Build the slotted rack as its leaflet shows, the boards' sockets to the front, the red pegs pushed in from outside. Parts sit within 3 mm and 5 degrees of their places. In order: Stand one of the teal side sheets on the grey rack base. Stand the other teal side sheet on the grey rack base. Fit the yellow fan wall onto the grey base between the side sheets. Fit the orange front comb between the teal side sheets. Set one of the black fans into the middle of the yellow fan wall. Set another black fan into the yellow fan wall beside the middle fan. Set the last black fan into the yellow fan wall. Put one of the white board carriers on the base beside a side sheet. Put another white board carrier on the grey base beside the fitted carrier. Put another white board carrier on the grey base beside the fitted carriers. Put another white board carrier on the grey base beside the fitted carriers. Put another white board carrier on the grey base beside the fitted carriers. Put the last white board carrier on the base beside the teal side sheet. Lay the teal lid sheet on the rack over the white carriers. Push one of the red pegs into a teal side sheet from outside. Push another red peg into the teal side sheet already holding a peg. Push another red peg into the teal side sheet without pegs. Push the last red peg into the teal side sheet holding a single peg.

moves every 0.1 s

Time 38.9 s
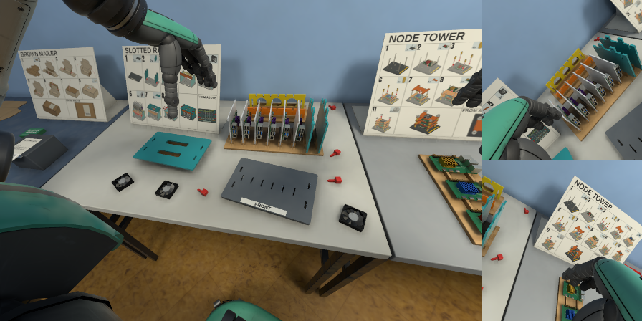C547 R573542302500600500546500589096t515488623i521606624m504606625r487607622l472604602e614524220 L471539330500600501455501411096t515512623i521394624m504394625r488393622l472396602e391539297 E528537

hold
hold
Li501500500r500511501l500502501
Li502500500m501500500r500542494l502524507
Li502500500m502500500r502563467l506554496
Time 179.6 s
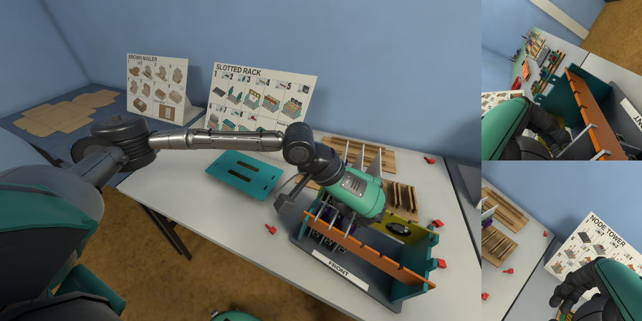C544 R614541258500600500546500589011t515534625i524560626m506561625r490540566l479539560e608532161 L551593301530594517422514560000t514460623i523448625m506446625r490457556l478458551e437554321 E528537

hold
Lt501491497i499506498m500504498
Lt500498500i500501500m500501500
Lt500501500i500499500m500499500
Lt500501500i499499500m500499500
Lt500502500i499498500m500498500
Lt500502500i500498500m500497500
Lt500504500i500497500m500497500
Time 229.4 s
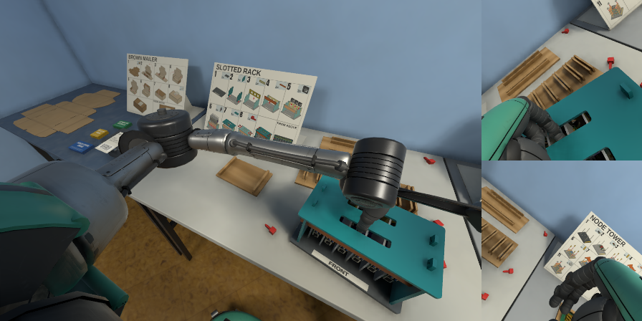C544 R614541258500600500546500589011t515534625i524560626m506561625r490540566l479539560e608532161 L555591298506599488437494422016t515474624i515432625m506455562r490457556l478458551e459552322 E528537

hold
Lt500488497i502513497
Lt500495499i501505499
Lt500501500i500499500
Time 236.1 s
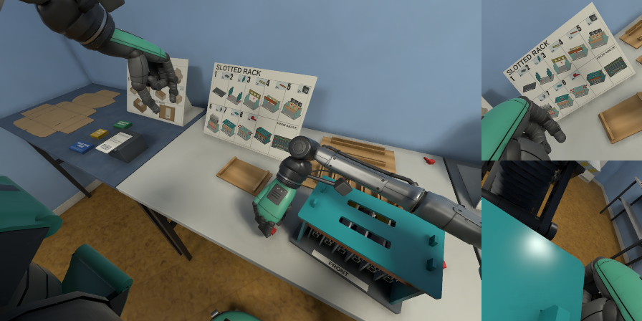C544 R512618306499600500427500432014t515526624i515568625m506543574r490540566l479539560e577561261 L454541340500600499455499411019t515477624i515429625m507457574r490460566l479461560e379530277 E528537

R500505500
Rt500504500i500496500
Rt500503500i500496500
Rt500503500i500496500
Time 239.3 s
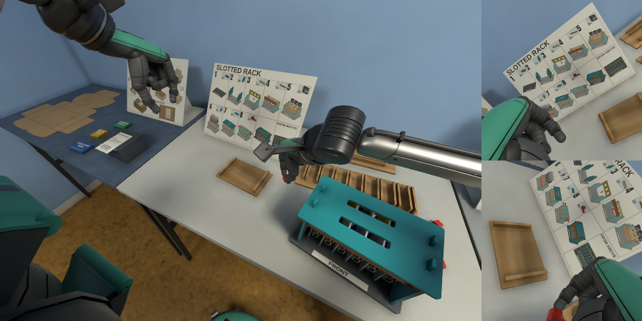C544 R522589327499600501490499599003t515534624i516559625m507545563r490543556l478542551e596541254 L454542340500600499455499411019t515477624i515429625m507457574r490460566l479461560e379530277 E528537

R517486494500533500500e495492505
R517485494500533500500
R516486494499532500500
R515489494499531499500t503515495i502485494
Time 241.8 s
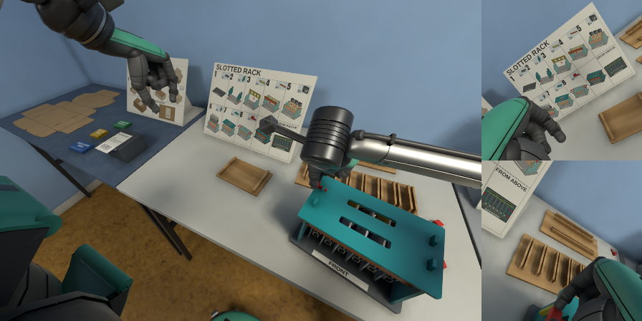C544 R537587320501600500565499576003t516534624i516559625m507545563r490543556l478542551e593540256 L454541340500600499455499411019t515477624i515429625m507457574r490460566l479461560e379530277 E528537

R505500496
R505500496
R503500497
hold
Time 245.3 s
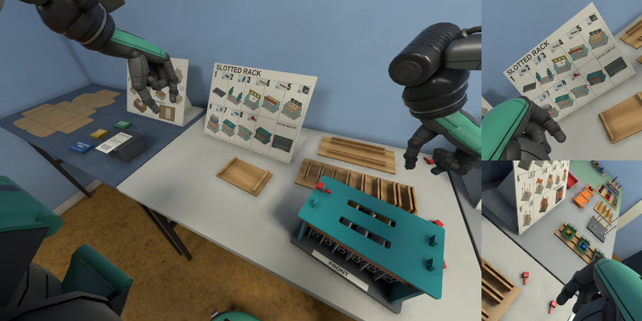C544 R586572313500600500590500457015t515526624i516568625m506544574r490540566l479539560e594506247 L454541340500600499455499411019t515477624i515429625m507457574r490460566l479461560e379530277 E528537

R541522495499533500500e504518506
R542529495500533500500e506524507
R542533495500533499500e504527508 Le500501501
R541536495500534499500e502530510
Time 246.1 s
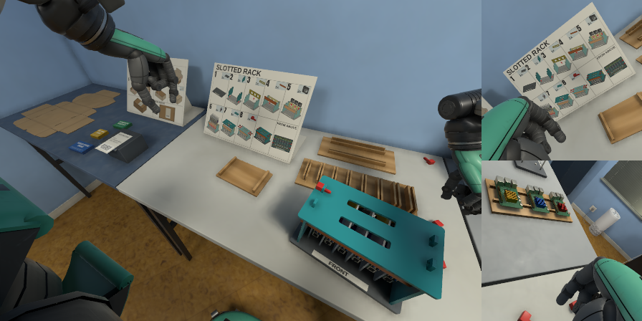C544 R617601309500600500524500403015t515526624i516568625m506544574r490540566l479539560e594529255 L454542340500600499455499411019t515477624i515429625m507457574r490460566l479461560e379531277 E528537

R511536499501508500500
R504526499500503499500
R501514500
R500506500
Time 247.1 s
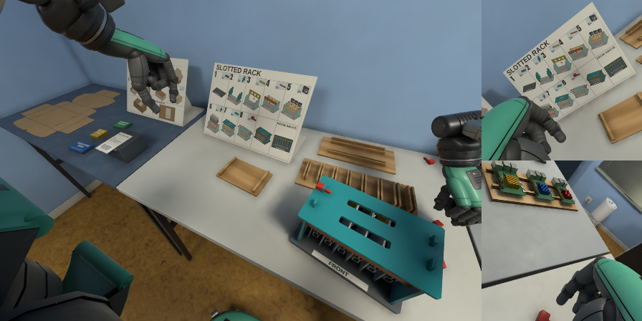C544 R619612309500600500520500402015t515526624i516568625m506544574r490540566l479539560e592539258 L454542340500600499455499411019t515477624i515429625m507457574r490460566l479461560e379531277 E528537

R501522498
R501518499500499500500t500502500i500497500
R500511500t500504500i500495500
R499505500
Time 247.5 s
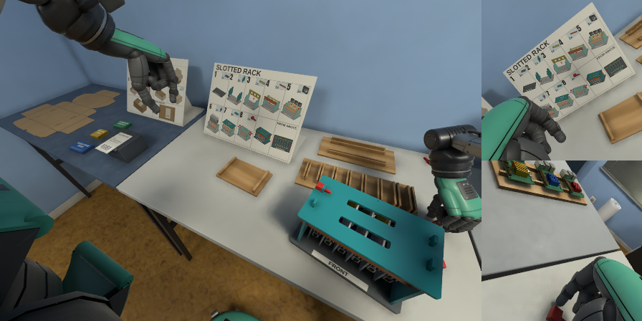C544 R619619308500600500521500402012t515528624i516565626m506544574r490540566l479539560e590543258 L454541340500600499455499411019t515477624i515429625m507457574r490460566l479461560e379531277 E528537

Rt500503501i500495500
Rt500503500i500495500
Rt499504500i500495500
Rt500505500i501494500
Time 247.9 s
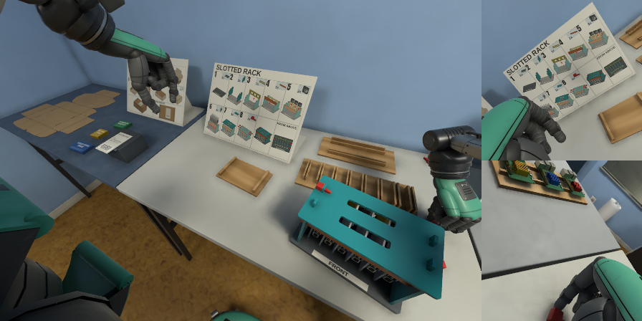C544 R619620308500600500521500402006t515531624i516560626m506544574r490540566l479539560e590544258 L454541340500600499455499411019t515477624i515429625m507457574r490460566l479461560e379531277 E528537

Rt500503499i500496499
Rt501510497i502490496m500500497r500500498l500500498
Rt502516494i503484493r500500497l501500497
Rt502517494m500500497r500500497
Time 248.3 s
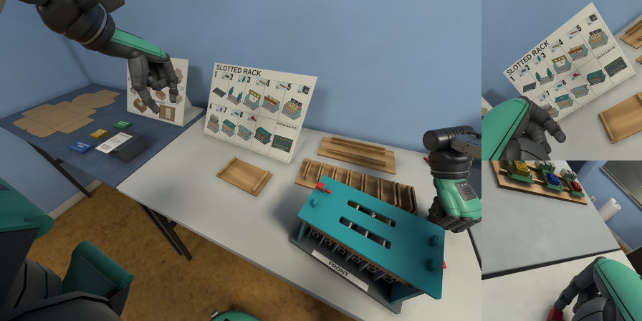C544 R619620308500600500521500402004t515532624i516558625m506544572r490540564l479539558e590544258 L454542340500600499455499411019t515477624i515429625m507457574r490460566l479461560e379531277 E528537

R499498500500499500500t502517495i503483494m500500497r500500497l501501497
R496489500500496500500t502517495m500500497r500500497
R490478500500492500500m500500497r500500497l500500498
R476467500500484500500i501483493m500500497r500500497l500500498
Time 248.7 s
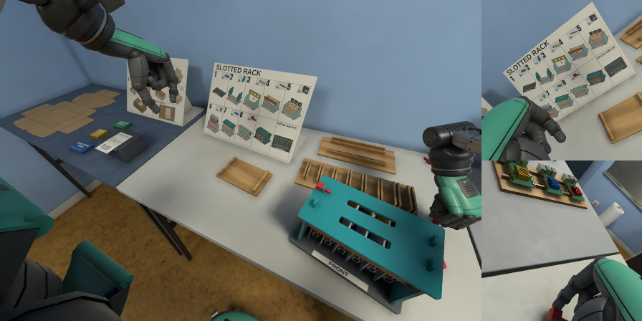C544 R617615309500600500527500404003t515533624i518558626m506544568r490540560l479540555e593539256 L454542340500600499455499411019t515477624i515429625m507457574r490460566l479461560e379531277 E528537

R463460501500475500500e514458486
R455455502500470500500m500500497r500501498l500501498e508457488
R453454501500468500500e503460490
R452454502500467500500t503517494m500500497r499501498l500501498e499463491
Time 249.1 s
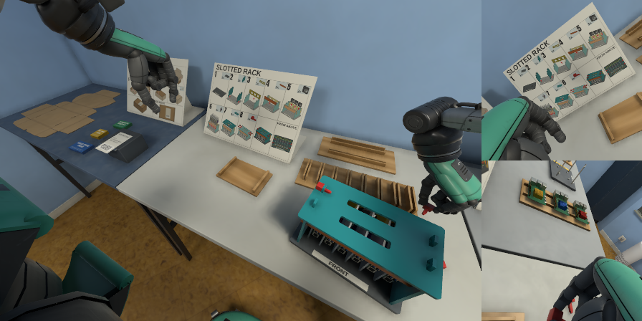C544 R601598309500600501562501421003t515533624i516558625m507544565r490541558l479541552e597523251 L454541340500600499455499411019t515477624i515429625m507457574r490460566l479461560e379531277 E528537

R453456501499467500500e496468494
R453461502499468500500e492472497
R453466502499468500500m500501499r500502499
R452473502500468501500
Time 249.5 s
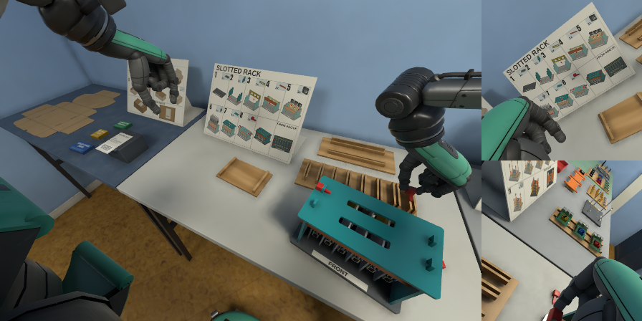C544 R581582310500600500590500457003t515533624i516558625m507545563r490542556l478541551e595511249 L454542340500600499455499411019t515477624i515429625m507457574r490460566l479461560e379531277 E528537

R452476503500468501500
R453483503500468500500
R453489502500468500500e488487503
R453496502500467501500e489489503
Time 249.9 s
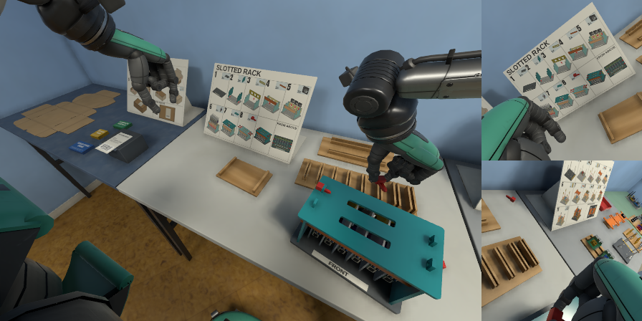C544 R562574311500600500600500502004t515533624i516558625m507545563r490543556l478541551e590505250 L454541340500600499455499411019t515477624i515429625m507457574r490460566l479461560e379531277 E528537

R453501502500467500500
R453504502500468500500
R453508502500468501500
R455509502500469501500
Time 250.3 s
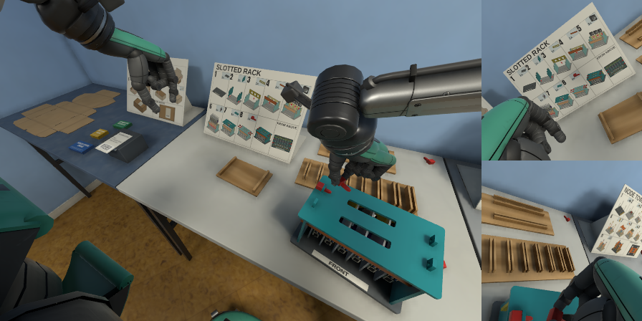C544 R545575312500600500591500542004t515533624i516558625m507545563r490543556l478541551e586503253 L454541340500600499455499411019t515477624i515429625m507457574r490460566l479461560e379531277 E528537

R458509502500471501500e490501508
R464512502500475500500
R472515502500480500500
R484518501500489501500
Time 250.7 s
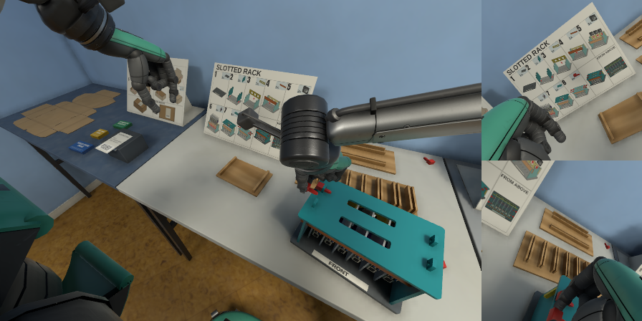C544 R527581313501600500566500575004t515533624i516558625m507545563r490543556l478541551e582505257 L454541340500600499455499411019t515477624i515429625m507457574r490460566l479461560e379531277 E528537

R493516500500496501500
R499510500
hold
hold
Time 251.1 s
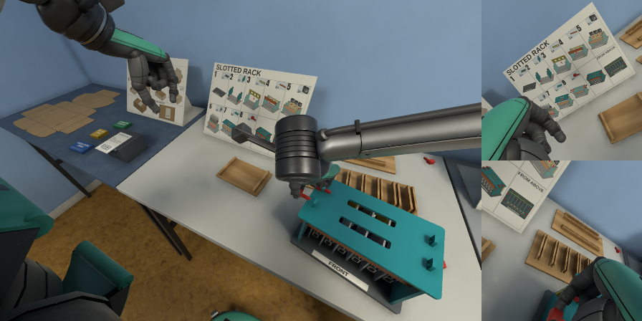C544 R525585313500600500563500578004t515533624i516558625m507545563r490543556l478541551e581507258 L454541340500600499455499411019t515477624i515429625m507457574r490460566l479461560e379531277 E528537

hold
R501501500
R503503499
R504504499500501500500
R504504499500502500500
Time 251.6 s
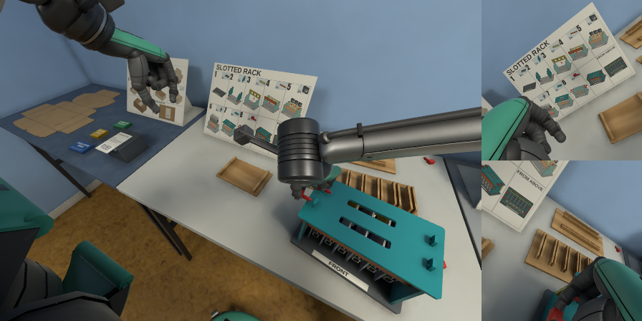C544 R526586313500600500563500577004t515533624i516558625m507545563r490543556l478541551e582508258 L454541340500600499455499411019t515477624i515429625m507457574r490460566l479461560e379531277 E528537

R503503499
R502502499
R502501498
R503500497
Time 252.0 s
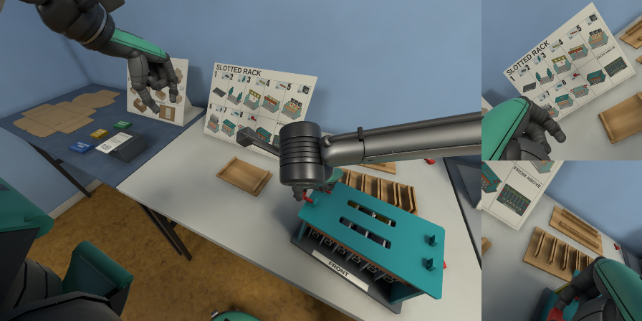C544 R527588312500600500565500576004t515533624i516558625m507545563r490543556l478541551e582508258 L454541340500600499455499411019t515477624i515429625m507457574r490460566l479461560e379531277 E528537

R505500496
R505500496
R505500496
R505499496
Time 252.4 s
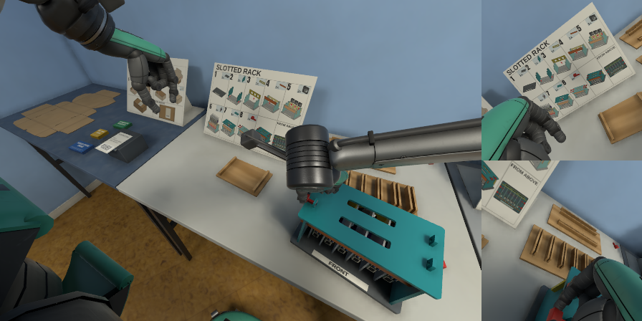C544 R529588311500600500564500576004t515533624i516558625m507545563r490543556l478541551e584508257 L454541340500600499455499411019t515477624i515429625m507457574r490460566l479461560e379531277 E528537

R505500496e503496496
R505500496t504517494i503484494l500501500
R505500496
R504500497
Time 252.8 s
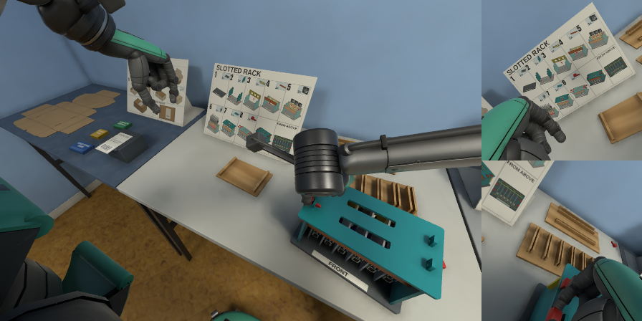C544 R531588309500600500564500576004t517533624i518558626m507545563r490543556l478542551e586507255 L454542340500600499455499411019t515477624i515429625m507457574r490460566l479461560e379531277 E528537

hold
hold
hold
Rt501509498i500491497
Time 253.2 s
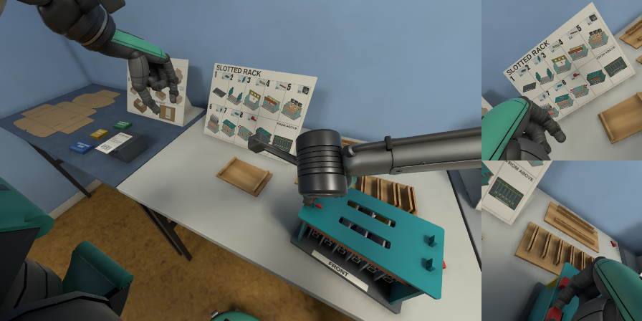C544 R532588309500600500564500576004t517533624i518558626m507545563r490543556l478542551e586507255 L454542340500600499455499411019t515477624i515429625m507457574r490460566l479461560e379531277 E528537

Rt500501500i500499500
Rt500499500i500501500
Rt500499500i500501500
Rt500499500i500502500
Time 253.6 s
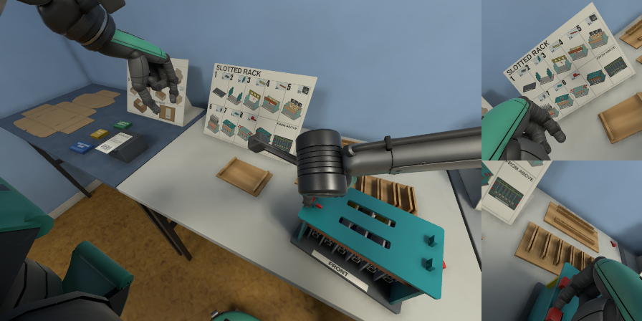C544 R532588309500600500565500576007t517530625i517560626m507545563r490543556l478542551e586507255 L454542340500600499455499411019t515477624i515429625m507457574r490460566l479461560e379531277 E528537

Rt500498500i500502500
Rt499495499i499506499m500499504r500499502l500499501
Rt499496500m500499506r500498506l501498505
Rt498499500i498504500m500500506r500499505l500499503
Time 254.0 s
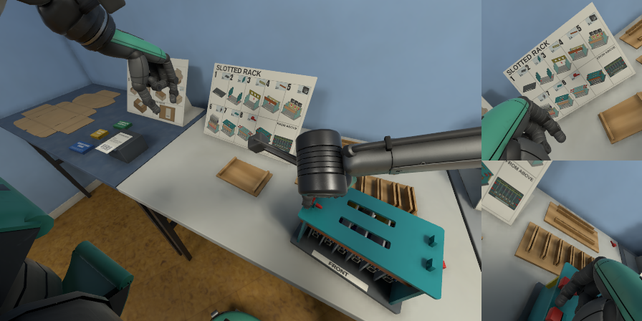C544 R532588309500600500565500576014t516526624i516566625m507544567r490541560l478540554e586507255 L454542340500600499455499411019t515477624i515429625m507457574r490460566l479461560e379531277 E528537

Rm500500506r500499503l501499505
Ri499500500m500500502r500500502l501499504
Rm500500502r500500502
Rm499500502r500500502l500500502
Rr500500502l500500501
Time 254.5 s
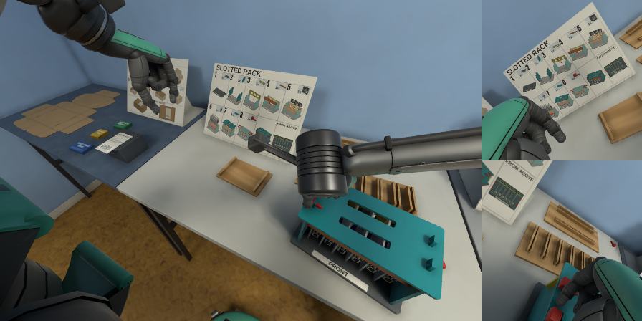C544 R532588309500600500564500576013t515527624i515566625m506544572r490541564l478540559e586507255 L454542340500600499455499411019t515477624i515429625m507457574r490460566l479461560e379531277 E528537

Rm500500502r500500502
Rr500500502 E494499
E475497
Rm500499501r500499501l500500501 E445493
E410489
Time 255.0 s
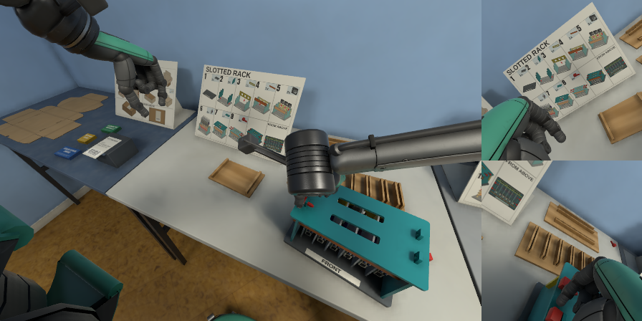C544 R525588311500600500558500581013t515527624i515566625m506544574r490541566l478539559e584507261 L445542336500600499462499408019t515477624i515429625m507457574r490460566l479461560e375531268 E523536

E379486
E357483
E347482
E349482
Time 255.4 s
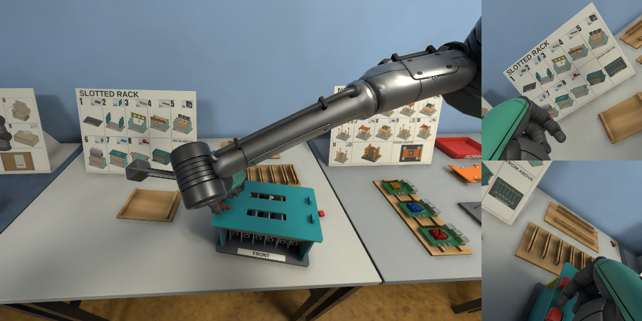C541 R479589313500600500509500600012t515527624i515566625m506543574r490540566l478539560e555508300 L398543294501600499514499401019t515477624i515429625m507457574r490460566l479461560e372532200 E493533

E364484
E389487
E424491
hold
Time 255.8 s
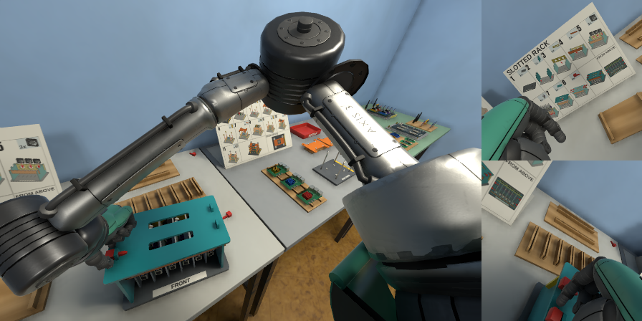C536 R440591293500600500460500592012t515527624i515566625m506543574r490540566l478539560e513510318 L378545237501600500560499420019t515477624i515429625m507457574r490460566l479461560e401534142 E463529

hold
hold
hold
hold
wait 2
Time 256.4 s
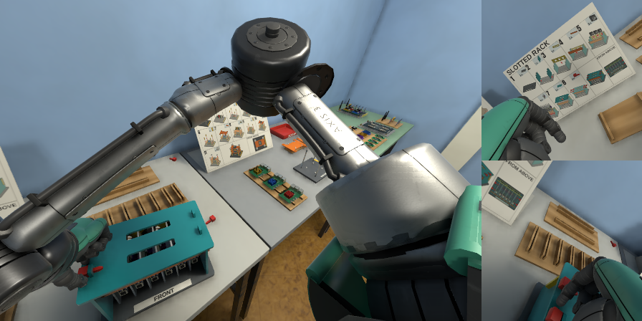C535 R436592289500600500454500589012t515527624i515566625m506543574r490540566l478539560e507511319 L378545229501600500565499424019t515477624i515429625m507457574r490460566l479461560e407535136 E460529

R500491500
R500482500t500499500i500501500
R501475500
R501475500
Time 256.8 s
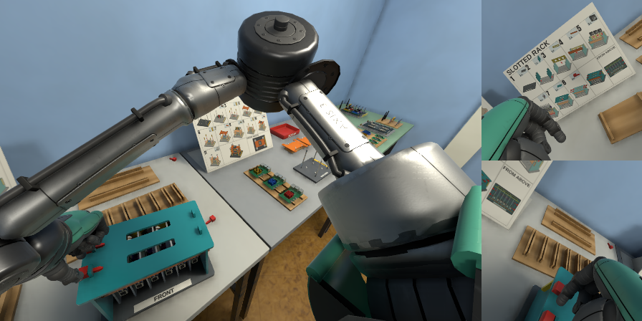C535 R436586289500600500454500589013t515527624i515567625m506543574r490540566l478539560e509509319 L378545229501600500565499424019t515477624i515429625m507457574r490460566l479461560e407535136 E460529

R500479500t500499500
R500485500
R500492499
R500497500
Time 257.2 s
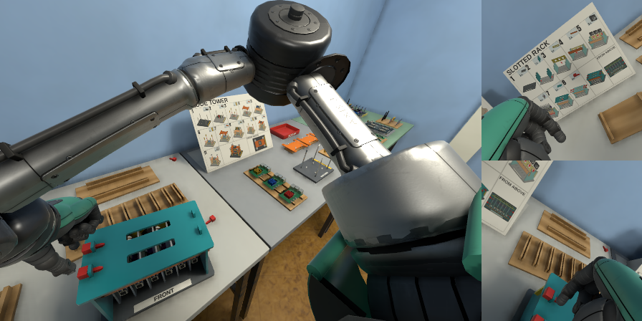C535 R436579289500600500454500589014t515526624i515567625m506543574r490540566l478539560e511506319 L378545229501600500565499424019t515477624i515429625m507457574r490460566l479461560e407535136 E460529

Re500497498
hold
hold
B500500501
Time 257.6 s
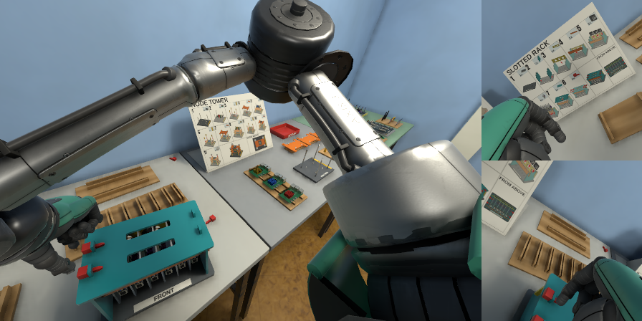C535 R436579289500600500454500589014t515526624i515567625m506543574r490540566l478539560e511505318 L378545229501600500565499424019t515477624i515429625m507457574r490460566l479461560e407535136 E460529

B501500508
B503500521
B505499536
B506499550
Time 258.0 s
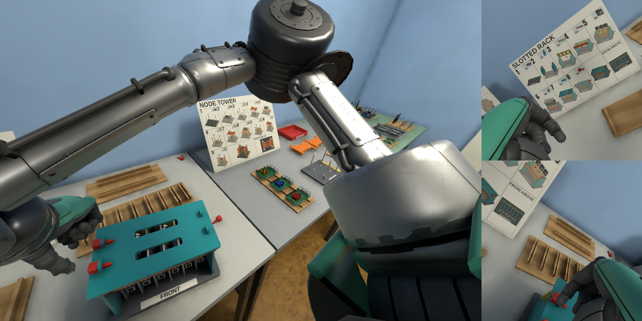C535 R436579289500600500454500589014t515526624i515567625m506543574r490540566l478539560e511505318 L378545229501600500565499424019t515477624i515429625m507457574r490460566l479461560e407535136 E460529

B507499562
B509500570
B510500575
B510499577
